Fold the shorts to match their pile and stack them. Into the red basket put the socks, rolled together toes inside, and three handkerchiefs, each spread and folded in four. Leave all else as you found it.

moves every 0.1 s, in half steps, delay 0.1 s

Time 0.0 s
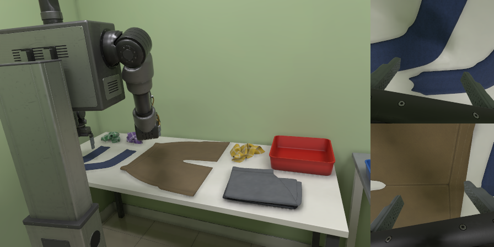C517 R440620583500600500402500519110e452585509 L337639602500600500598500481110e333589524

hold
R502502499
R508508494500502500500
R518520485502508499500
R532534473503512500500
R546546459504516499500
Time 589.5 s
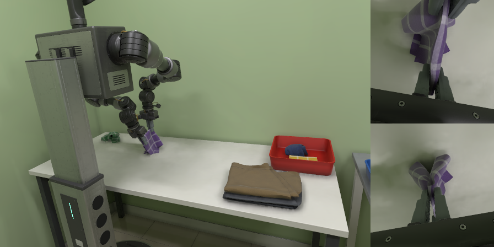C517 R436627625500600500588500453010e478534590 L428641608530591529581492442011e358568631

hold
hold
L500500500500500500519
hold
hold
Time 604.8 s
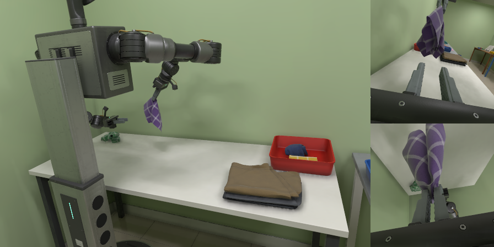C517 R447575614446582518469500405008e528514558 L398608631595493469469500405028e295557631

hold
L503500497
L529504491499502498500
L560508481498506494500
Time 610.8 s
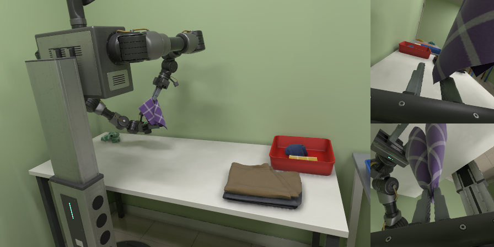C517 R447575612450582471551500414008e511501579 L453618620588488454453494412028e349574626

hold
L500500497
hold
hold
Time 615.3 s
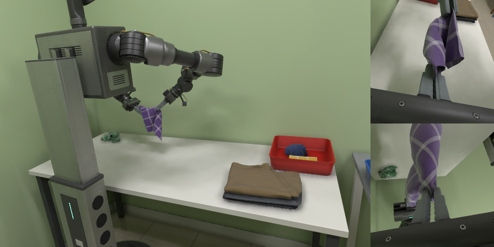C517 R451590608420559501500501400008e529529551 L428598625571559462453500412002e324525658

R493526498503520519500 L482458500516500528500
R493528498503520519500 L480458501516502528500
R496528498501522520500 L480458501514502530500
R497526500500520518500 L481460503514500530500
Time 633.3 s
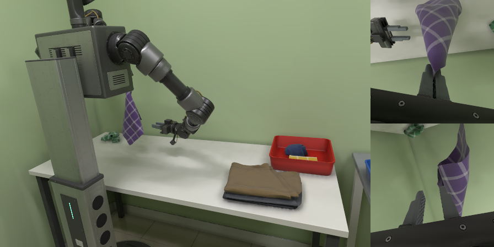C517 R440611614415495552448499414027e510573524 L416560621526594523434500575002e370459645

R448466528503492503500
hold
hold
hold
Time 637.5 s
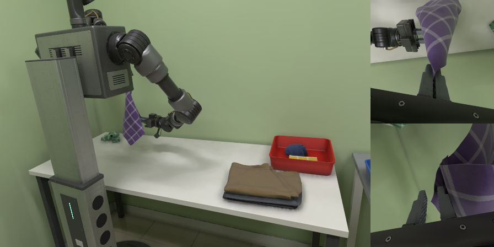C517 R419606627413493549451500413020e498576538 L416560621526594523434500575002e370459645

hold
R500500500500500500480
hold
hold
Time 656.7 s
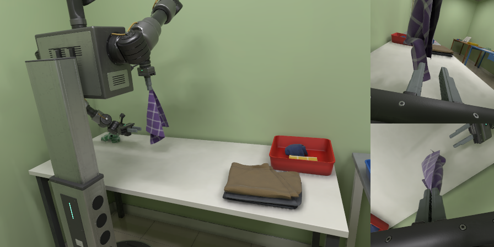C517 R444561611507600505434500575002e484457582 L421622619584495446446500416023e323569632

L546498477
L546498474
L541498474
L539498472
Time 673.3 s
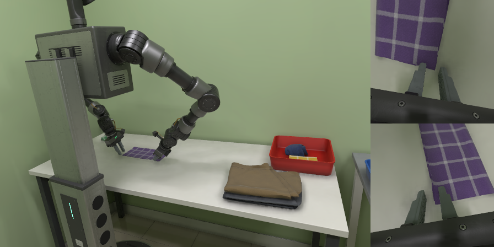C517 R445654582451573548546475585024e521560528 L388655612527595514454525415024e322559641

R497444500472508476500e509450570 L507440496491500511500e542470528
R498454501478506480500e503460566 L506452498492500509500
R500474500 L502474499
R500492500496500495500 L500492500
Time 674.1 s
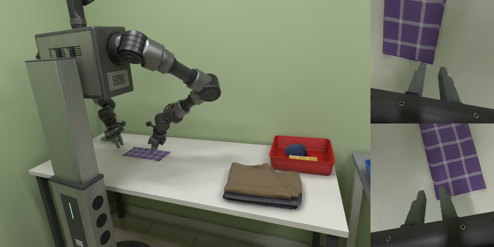C517 R444643581466587536547482587024e523551540 L389643611520598508453517413024e329554646

hold
R498500501 L498500501
hold
hold
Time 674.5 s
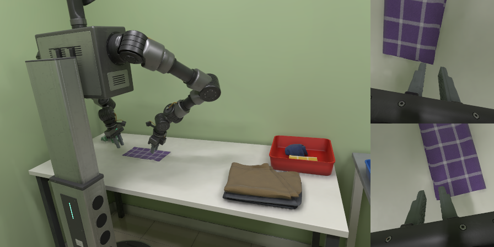C517 R444643582466587536547482587024e523551541 L389643611520598508453517413024e329553646

hold
R505498509493514498540 L503498500497486500540
R508496519486528496540 L507496499493474501540
R509494526483536496540 L510494499491466502540
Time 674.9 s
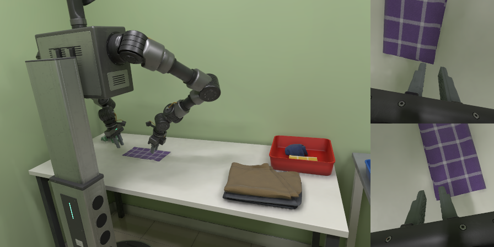C517 R444643583468588535551485584035e522551543 L389643611520598508458516411032e329554645

R511496525482536497500 L510494502491466502529
R512496524482536497500 L510494502491466502500
R512494524482538497500 L508494501491466502500
R509494524481538495500 L507494499491466502500
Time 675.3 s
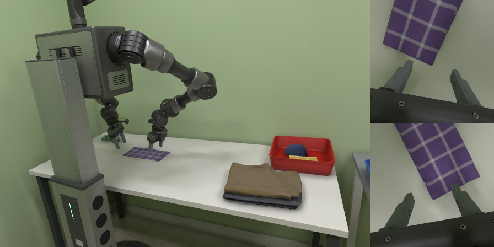C517 R446642588478593531570493571068e518550551 L391642611517598506479510403068e333554645

R509494524481536495500 L507494499493466501500
R509494524482536494500 L508494501493466501500
R511494525483536496500 L508494501491466502500
R509496524483538496500 L511492501491466502500e517494504
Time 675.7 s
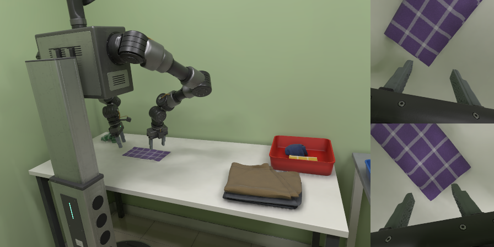C517 R448640592488596524586498551068e512549560 L393641611515599505503504400068e335555645

R510496521482536497500 L510494499493468501500
R503498526482536497500 L514498498494466500500
R500502528483536499500 L516504497499466498500
R496504532483538499500 L522504498502464499500
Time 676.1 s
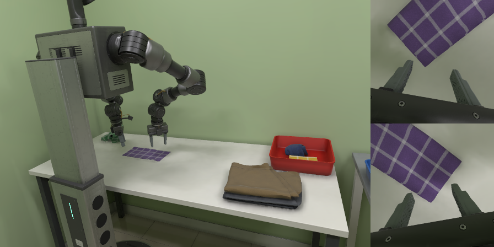C517 R450640596494599516595501532068e508548565 L395640611514599503523500403068e337555645

R497504531483536499500 L523504496502464499500
R497504531485536497500 L523504496502464499500
R497504531486536499500 L522506498502466499500
R497506531484536500500 L522504498502466499500
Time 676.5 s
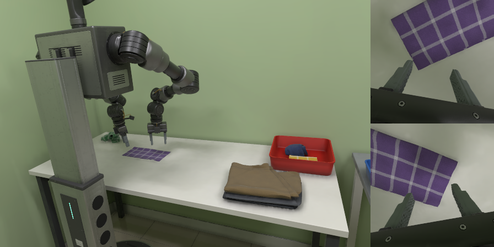C517 R449641604498600504600502503068e498548573 L400641611513599508549500413068e343559642

R497506534484536500500 L520504496500464497500
R497504534484536500500 L520504496500464497500
R493506532486536499500 L523506496502466499500e531510487
R476514533489532499500 L532514489502468499500e544514481
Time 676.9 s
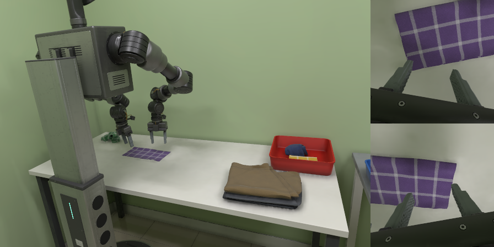C517 R448642610497600494598501478068e490548578 L404642610513599511568500427068e348561639

R457524539493530501500 L543524482502470499500
R445530543496528501500 L547532479500472500500
R442532543496526501500 L550534479500474500500
R441546539 L552546475500476500500
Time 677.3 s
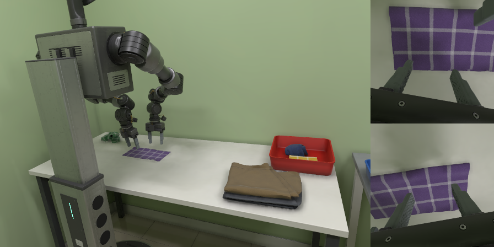C517 R440647618495599489591500459068e473550583 L412647607510599514582500442068e358566633

R443558532 L552556472500480500500
R460546521 L537544479500488500500
R482520513 L517520489502494499500
R500504506
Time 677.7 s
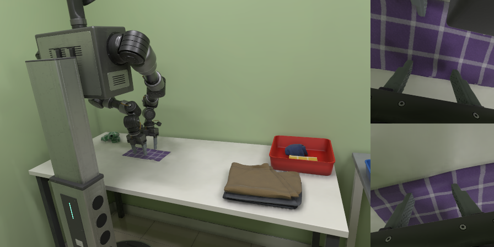C517 R431655623494599488589500455068e455552585 L420655603508599515588500452068e364570626

L500500500
hold
hold
hold
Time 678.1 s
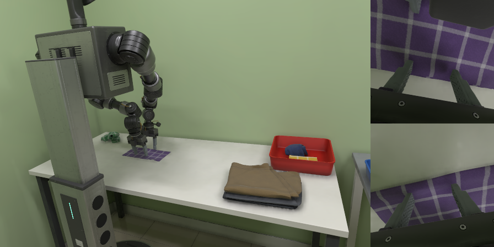C517 R431656623495599489589500455068e453552585 L421656603508598515588500453068e364570626

R499500498 L499500498
hold
L499500498
hold
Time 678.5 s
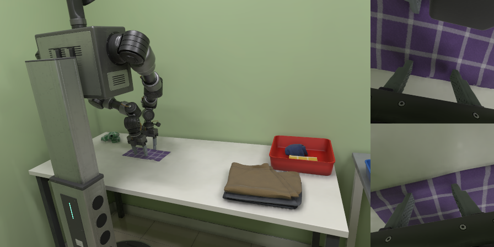C517 R431656623495599489589500455068e453553585 L421656603509598515588500453068e364570626

hold
R506506498 L506506498e497508490
R509512495 L509512495e496514483
R507516496 L507516496e493516482
R503514497 L504512499e493512488
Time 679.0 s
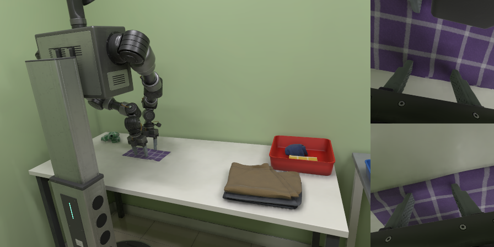C517 R432657623495599489589500455068e453553585 L421657602508598515588500453068e364571624

L500508500e492508494
hold
hold
hold
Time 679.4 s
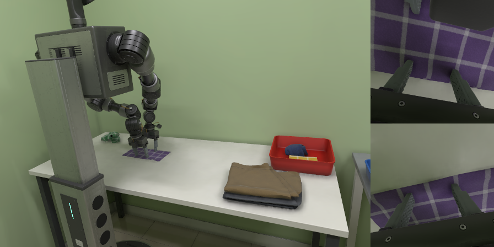C517 R432659623495599489589500455068e451554584 L422658602509598515588500453068e363573622

hold
hold
R500500500500500500490 L498502501500500500490
R500500500500500500490 L498502501500500500490
R500500500500500500490 L500504500500500500490
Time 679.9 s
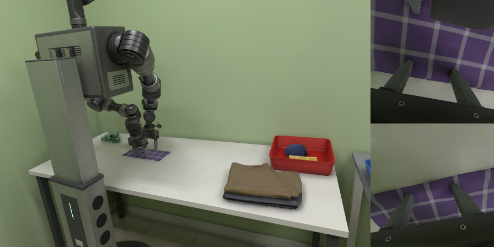C517 R432659623495599489589500455068e451554584 L422658602508598515588500453068e363573622

hold
R500500500500500500490 L499502498500500500490
R500502500500500500490 L499502498500500500490
hold
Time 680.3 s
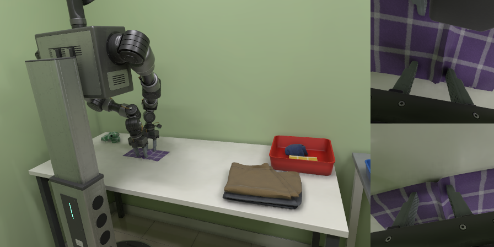C517 R432659623495599489589500455048e451554584 L422658602508598515588500453048e363573622

R500500500
hold
hold
R500500500500500500490 L498504501500500500490
R500500500500500500490 L498504501500500500490
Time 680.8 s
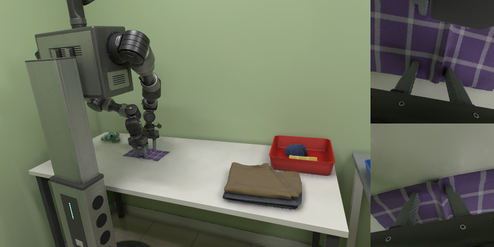C517 R432659623495599489589500455041e451554584 L422658602508598515588500453042e363573622

R500500500500500500493 L498502501500500500491
hold
hold
hold
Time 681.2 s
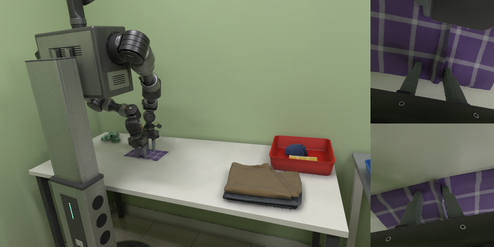C517 R432659623495599489589500455031e451554584 L422658602509598515588500453038e363573622

hold
hold
L500504500500500500503
R500500500500500500503
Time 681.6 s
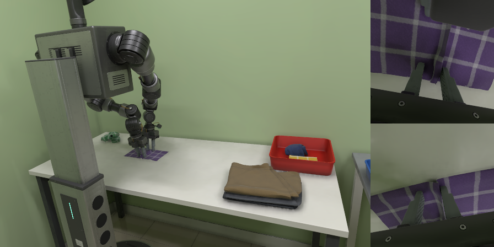C517 R432659623495599489589500455031e451554584 L422658602508598515588500453030e363573622

hold
hold
hold
R500500500500500500497
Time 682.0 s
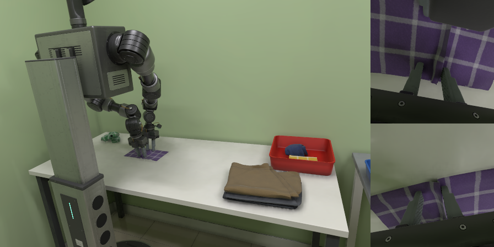C517 R432659623495599489589500455034e451554584 L422658602508598515588500453033e363573622

hold
hold
hold
R501500502500500500490 L499502498500500500490
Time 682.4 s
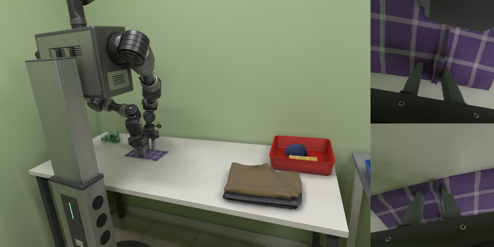C517 R432659623495599489589500455031e451554584 L422658602508598515588500452033e363573622

R501500502500500500490 L499502498500500500490
R500500500500500500494 L500504500500500500490
L498504501500500500490
L498502501500500500490
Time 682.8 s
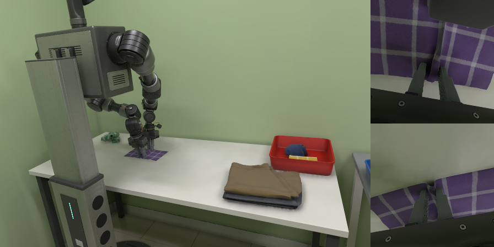C517 R432659623495599489589500455015e451554584 L422658602509598515588500452023e363573622

hold
L498504501500500500503
hold
R500500500500500500503
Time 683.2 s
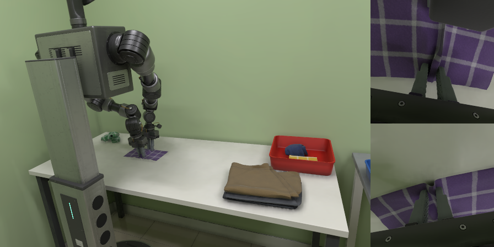C517 R432659623495599489589500455015e451554584 L422658602509598515588500452016e363573622

hold
hold
R500502500500500500497
hold
R500500500
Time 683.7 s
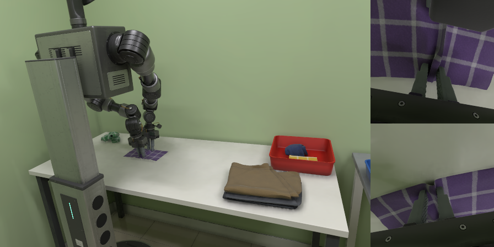C517 R432659623495599489589500455018e451554584 L422658602509598515588500452017e362573622

hold
hold
hold
R498500501500500500492 L499502498500500500492
R498500501500500500492 L499502498500500500492
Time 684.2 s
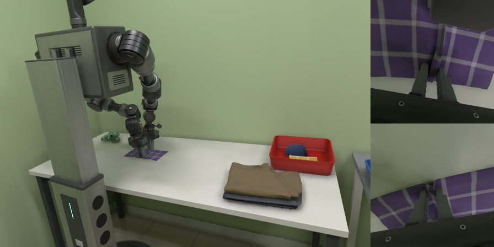C517 R432659623495599489589500455010e451554584 L422658602509598515588500452017e362573622

R500500500 L499502498500500500492
L498502501500500500494
hold
hold
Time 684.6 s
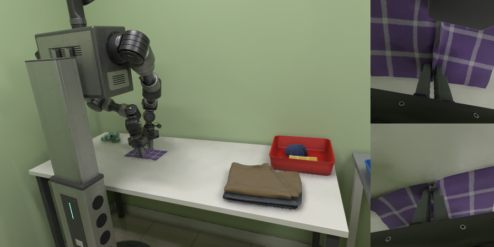C517 R432658623495599489589500455007e451554584 L422658602509598515588499452007e362573622

L499502498
hold
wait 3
R500494500 L500494500
R500486500 L498486501
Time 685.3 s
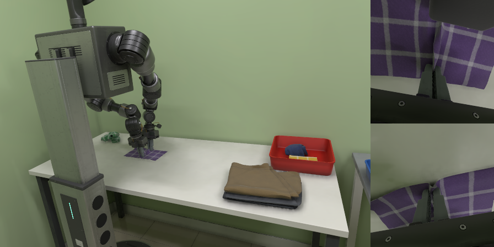C517 R432659623495599489589500455007e451554584 L422658602509598515588500452003e362573622

R500482500 L500480500
R502482499500500500495 L500482500
L500488500
R500494500
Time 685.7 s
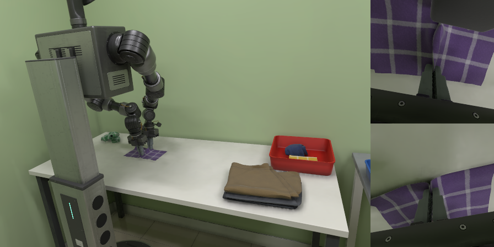C517 R432655623495599489589500455004e457552585 L422655602509598515588499452003e362573623

hold
hold
hold
hold
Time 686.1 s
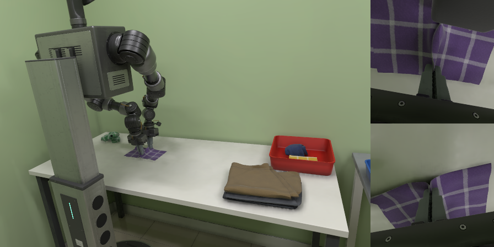C517 R432655623495599489589500455003e457552585 L422655602509598515588500452003e362573623

hold
hold
L502500499
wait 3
R501480502 L500480500497504497500
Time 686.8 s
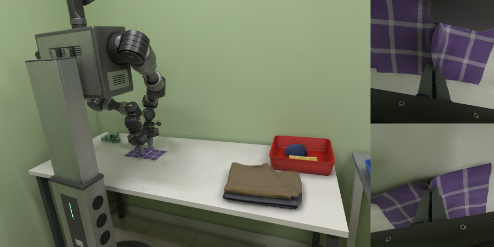C517 R432655623495599489589500455003e457552585 L422655602509598515588500452003e363573623

R503458503 L501460502494510492500
R504446505500502500500e547472510 L501448504494512490500
R503446503e543472511 L501448504494514490500e480478535
R504442502498504501500e537470510 L502442506495516491500e488472536
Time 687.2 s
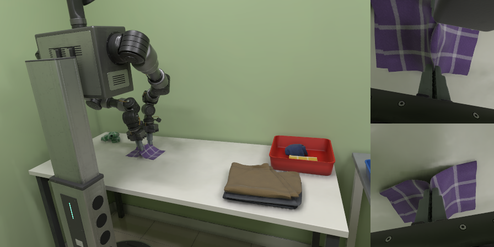C517 R432646623495599489589500454003e465548586 L422646603516598511584492446003e359570628

R505436503497506503500e535468510 L502436509495520494500e498458544
R505430506497506503500e531456516 L504430507495522494500e507442555
R505436506497506503500e528452518 L502436509495522494500e512432558
R504458505497504500500e516464513 L500458506496514498500e509450539
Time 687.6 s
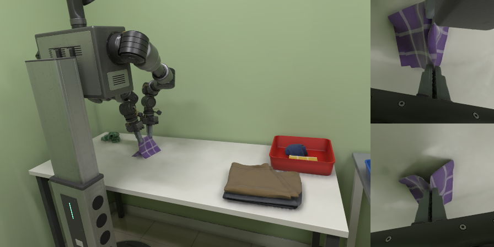C517 R433634624493599489587501451003e470543588 L423634604521598506576487437003e359563635

R503482500e507484505 L500482503497506500500e506476516
Re499500498
hold
hold
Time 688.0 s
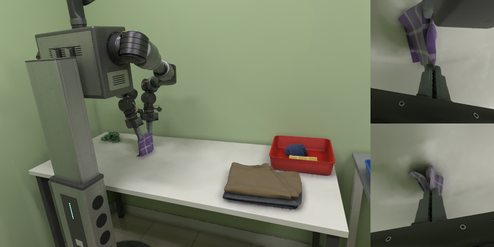C517 R434631625493599488586500450003e472538590 L422631605522597503573486433003e360557640

hold
hold
hold
hold
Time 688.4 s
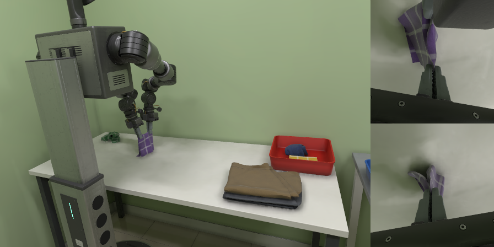C517 R434631625493599488586500450003e472539590 L423631605522597503573486434003e360557640

R504474502500510503500e522474505 L498474504500510500500e512466521
R510446502500518506500e543452508 L498446510500518500500e522428542
R517428504499522508500e553436507 L497430515500522500500e527402553
R514432501499522508500e551438504 L496432514501522502500e526400546
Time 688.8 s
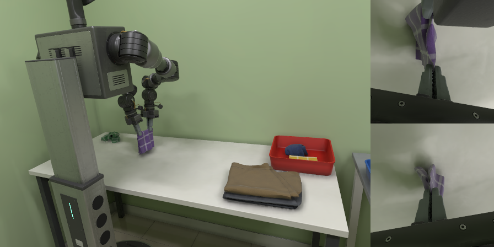C517 R435623625489599489581502442003e479531591 L422623606523597501567486427003e363546646

R512444498501526507500e548446499 L495444512504522505500e531408534
R508456494502528506500e548460491 L493456511508520506500e539418522
R508462491504530505500 L494464508509518508500e543424514
R508464491504528505500 L495464509511518507500e542428507
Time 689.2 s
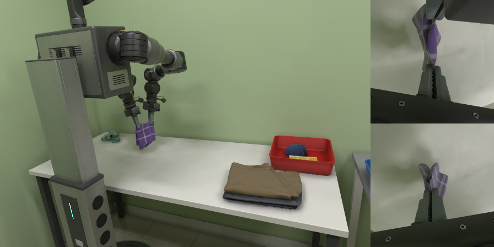C517 R437613624483598493569506428003e489523590 L421613609520598503556491418003e370529651

R508464491504528505500 L495464509511518507500e541428502
R509466492504528505500 L493466511511518507500e538428499
R506466492505530503500 L492466509511518507500e536434496
R506466492505530503500 L492466509509518508500e533436493
